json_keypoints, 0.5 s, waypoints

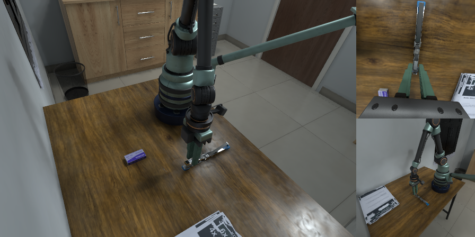R 241 112 34, 1 0 -100, 70 71 1, 17. Camera 654 137 552, -73 -14 -66, -24 97 6
{"arm": {"points": [240.1, 111.0, 154.2, 228.5, 98.6, 34.1, 254.2, 124.6, 34.4]}}

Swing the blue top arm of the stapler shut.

{"arm": {"points": [220.1, 131.4, 178.5, 203.2, 113.6, 58.3, 239.5, 150.3, 58.8]}}
